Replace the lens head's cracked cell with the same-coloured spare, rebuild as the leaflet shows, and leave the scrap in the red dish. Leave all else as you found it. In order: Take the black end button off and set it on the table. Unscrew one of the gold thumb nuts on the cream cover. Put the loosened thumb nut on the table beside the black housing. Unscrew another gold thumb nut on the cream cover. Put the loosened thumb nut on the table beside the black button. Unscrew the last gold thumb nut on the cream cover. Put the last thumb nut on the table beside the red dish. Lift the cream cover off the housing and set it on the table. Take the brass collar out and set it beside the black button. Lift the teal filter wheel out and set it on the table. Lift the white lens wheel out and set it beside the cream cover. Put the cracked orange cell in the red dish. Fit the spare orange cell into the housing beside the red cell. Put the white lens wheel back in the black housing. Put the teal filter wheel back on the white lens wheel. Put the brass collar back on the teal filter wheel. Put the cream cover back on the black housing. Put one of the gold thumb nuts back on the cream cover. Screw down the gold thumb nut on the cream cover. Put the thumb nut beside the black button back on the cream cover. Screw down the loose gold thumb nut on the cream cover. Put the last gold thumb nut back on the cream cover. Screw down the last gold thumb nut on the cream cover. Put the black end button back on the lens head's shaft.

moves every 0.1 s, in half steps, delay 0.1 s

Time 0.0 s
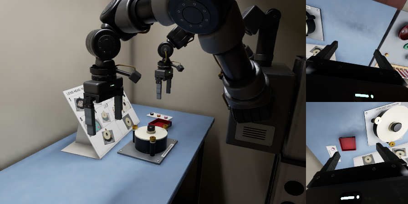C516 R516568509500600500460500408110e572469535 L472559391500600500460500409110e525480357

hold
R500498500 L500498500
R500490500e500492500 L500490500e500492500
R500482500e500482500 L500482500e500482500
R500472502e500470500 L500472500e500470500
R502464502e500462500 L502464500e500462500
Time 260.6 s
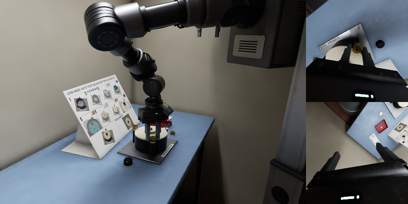C516 R573498552500600500413500450110e633399540 L504597449500600500416500446032e470493410

hold
L500498500500494500500
hold
hold
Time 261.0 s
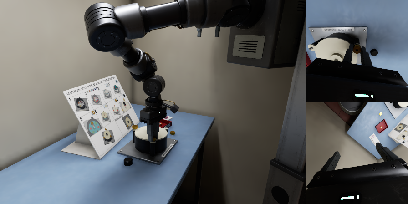C516 R573498552500600500413500450110e633399540 L504597449500600500440500420023e470493409

L500498500500548500500
L500498500500598500500e498494504
L500498500500624500500
L500498500500626500500
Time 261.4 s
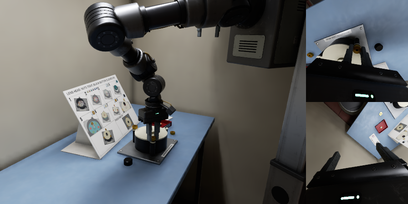C516 R573498552500600500413500450110e633399540 L504597449500600500412500453023e470493410

L500498500500624500500
L500498500500626500500
L500498500500626500500
L500498500500628500500e498496504
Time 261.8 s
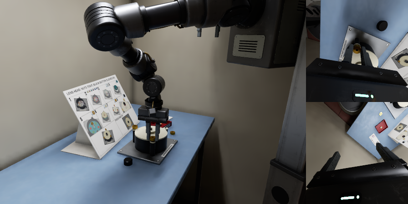C516 R572498552500600500413500450110e633399540 L504597449500600500407500536023e470493409

L500498500500626500500
L502498499498626501500
L502498499498628501500
L502498499500626500500
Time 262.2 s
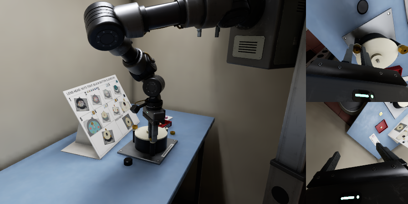C516 R572498552500600500413500450110e633399540 L504597449500600500469500595023e469493410

L502498499500624500500
L502498499500626500500e500494503
L502498499500628500500
L502498499498626501500
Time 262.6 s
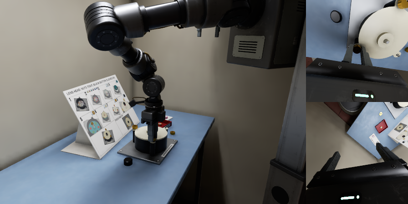C516 R572498552500600500413500450110e633399540 L504597449500600500562500578023e469492410

L502498499498624501500
L502498499498626501500
L502498499498628501500
L502498499498626501500
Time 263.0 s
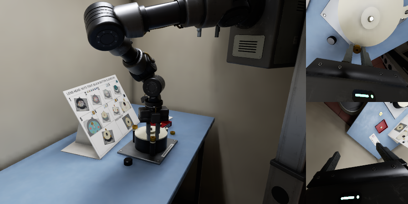C516 R572498552500600500413500450110e633399540 L504597449500600500599500514023e469493410

L502498499498626501500e497496505
L500498497500626500500
L500498497500626500500
L500498497498618501500
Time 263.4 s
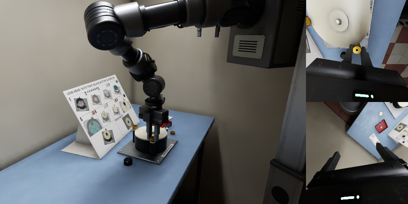C516 R572498552500600500413500450110e633399540 L504597449500600500574500432023e469492410

L499498498498576501500
L499498498500534500510
L499498498500508500509
hold
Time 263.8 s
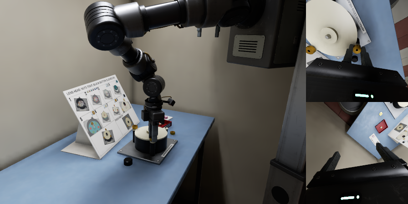C516 R573498552500600500413500450110e633399540 L504597449500600500536500407027e469493410

hold
L501500502500490500500
L501500502500450500500
L501500502500406500500
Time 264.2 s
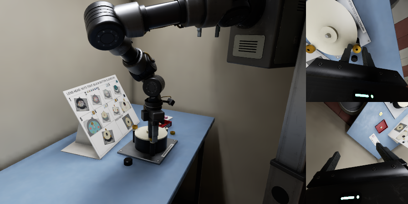C516 R572498552500600500413500450110e633399540 L504597449500600500547500412032e469493410

L500500500500380500500e498498504
L500500500500376500500
L500500500500374500500
L502500499500374500500
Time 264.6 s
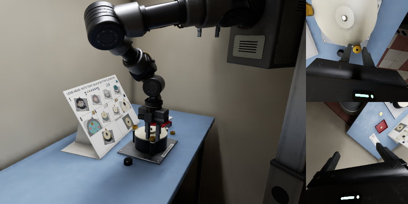C516 R573498552500600500413500450110e633399540 L504597449500600500597500477032e469493410

L500500500500374500500
L500500500500372500500
L502500499500374500500e498496504
L500498500500374500500
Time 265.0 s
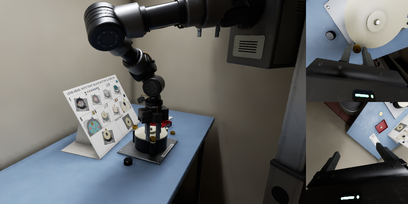C516 R573498552500600500413500450110e633399540 L504597449500600500586500551032e469493410

L501498502500374500500
L500500500500372500500
L500500500500372500500
L500500500500374500500
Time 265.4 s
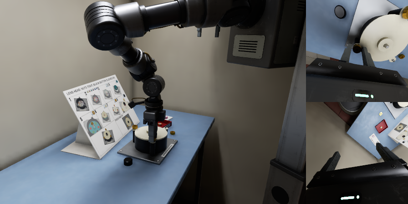C516 R573498552500600500413500450110e633399540 L504597449500600500515500599032e469493410

L500500500500376500500
L500500500500374500500e500498506
L502500499500374500500
L501498502500372500500
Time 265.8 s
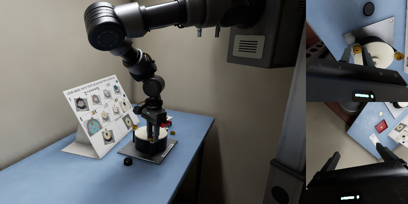C516 R573498552500600500413500450110e633399540 L504597449500600500434500575032e469493409

L500500500500374500500
L500500500500374500500
L500500500500374500500
L503498500500374500500
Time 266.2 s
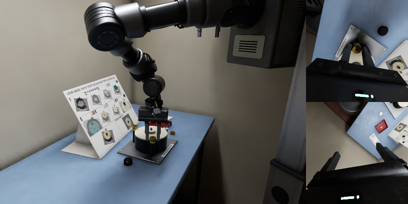C516 R573498552500600500413500450110e633399540 L504597449499600500401500486032e470493409

L502500499500376500500e498498504
L500500500500384500468
L500500500500422500500
hold
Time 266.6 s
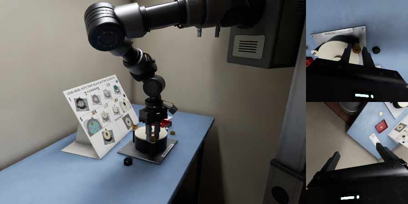C516 R573498552500600500413500450110e633399540 L504597449500600500437499422028e469493410

L501500502500494500500
hold
hold
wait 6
L500500500500548500500
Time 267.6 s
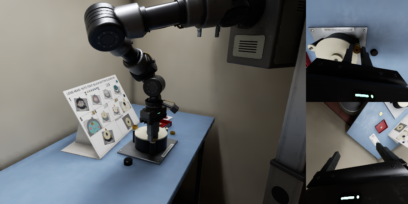C516 R573498552500600500413500450110e633399540 L504597449500600500440500420023e469493410

L500502500500598500500
L500502500500624500500
L500502500500626500500
L501502502500626500500e497496503
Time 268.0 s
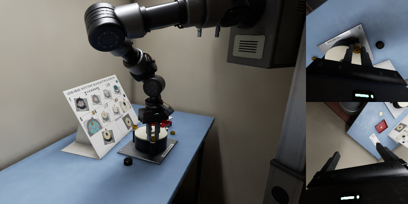C516 R573498552500600500413500450110e633399540 L504597449500600500407500462023e470493410

L501502502499626498500
L501502502499624498500
L501502502500626500500
L501502502500626500500
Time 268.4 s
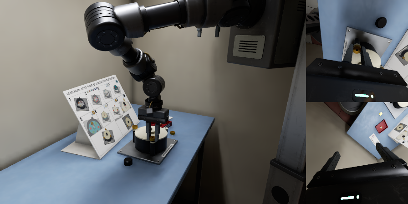C516 R573498552500600500413500450110e633399540 L504597449500600500417500556023e469493410

L501502502500626500500
L503502500500626500500e498498504
L503502500500626500500
L503502500500624500500
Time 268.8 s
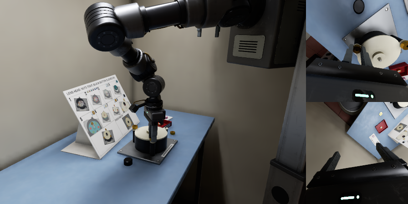C516 R573498552500600500413500450110e633399540 L504597449500600500480500598023e469493410

L503502500500626500500
L503502500500626500500
L503502500500626500500
L502502499500626500500e500496506
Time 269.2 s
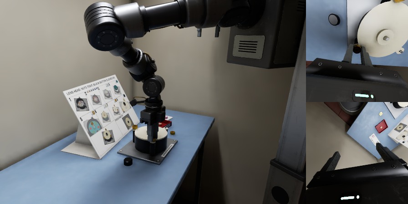C516 R573498552500600500413500450110e633399540 L504597449500600500570500571023e469493410

L502502499498624501500
L502502499498626501500
L502500499498626501500
L502500499500626500500
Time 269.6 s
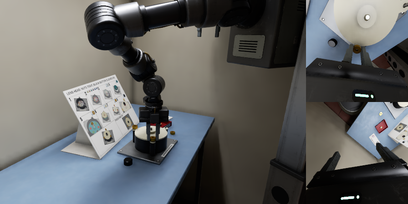C516 R573498552500600500413500450110e633399540 L504597449500600500600500503023e469493410

L502502499499628498500
L502502499498628501500
L500502500500622500500
L500500500500588500500e498496504
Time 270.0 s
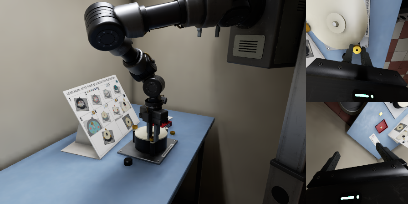C516 R573498552500600500413500450110e633399540 L504597449500600500567500426024e469493410

L499500498499548498500
L500500500500518500500
L500500500500506500500
hold
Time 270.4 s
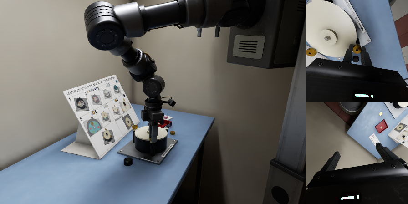C516 R572498552500600500413500450110e633399540 L504597449500600500531500405024e469492411

hold
L500500500500518500500
L500500500500534500500
L500500500500528500500
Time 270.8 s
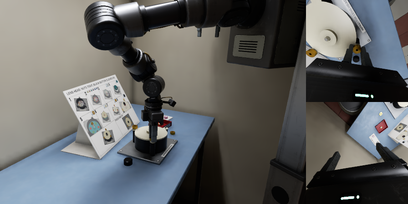C516 R573498552500600500413500450110e633399540 L504597449500600500527500404024e469492411

L500500500500514500500
hold
hold
L500500500500502500511
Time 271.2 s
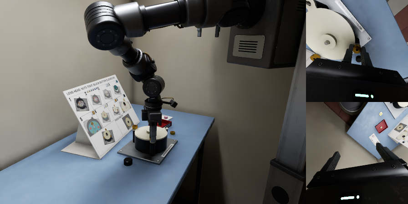C516 R573498552500600500413500450110e633399540 L504597449500600500516500401024e469492410

hold
hold
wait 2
L503500500
hold
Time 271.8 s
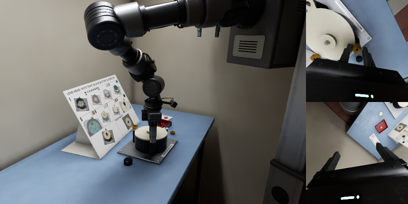C516 R573498552500600500413500450110e633399540 L504597449500600500515500401035e469492410

hold
hold
L500484500
L500468503500498500500
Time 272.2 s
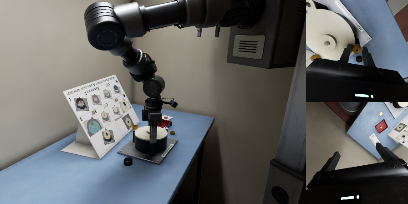C516 R573498552500600500413500450110e633399540 L504597449500600500515500401035e469492410

L506460516500484500500
L514466532500464500506
L528482558500432500500
L535500578498408501500
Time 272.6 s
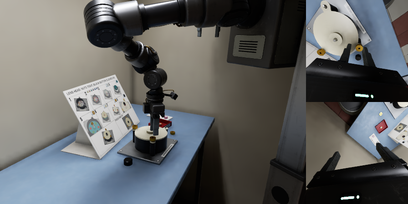C516 R573498552500600500413500450110e633399540 L506590453500600500532500405035e468491412

L541508594498392501500e494536639
L542510598500386500500e504528641
L543510600500382500500
L543510597500382500500
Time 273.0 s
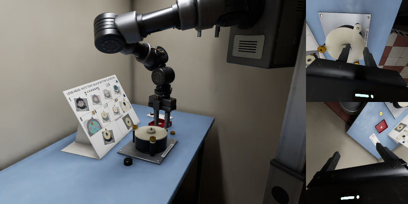C516 R572498552500600500413500450110e633399540 L514592472500600500587500451041e467497437

L543508594500384500500
L543510594500384500500e535514612
L542514596500384500500e538500612
L541522594501390502500e544508602
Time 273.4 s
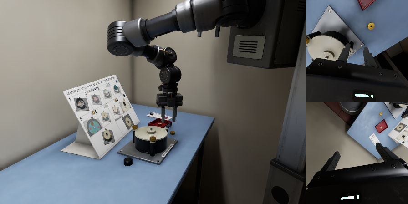C516 R573498552500600500413500450110e633399540 L523594491500600500596500529041e473502461

L532540575501410502500e542526572
L524556550500436500500e536542540
L512554527500466500500e523540515
L506542510500486500500
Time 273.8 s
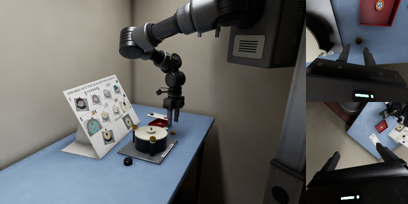C516 R573498553500600500413500450110e633399540 L529603505500600499565501576041e481506476

L498524501
hold
L500500500503500500500
hold
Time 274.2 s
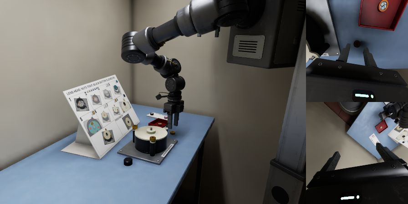C516 R572498552500600500413500450110e633399540 L529607505500600499563501578041e483510477

hold
hold
hold
hold
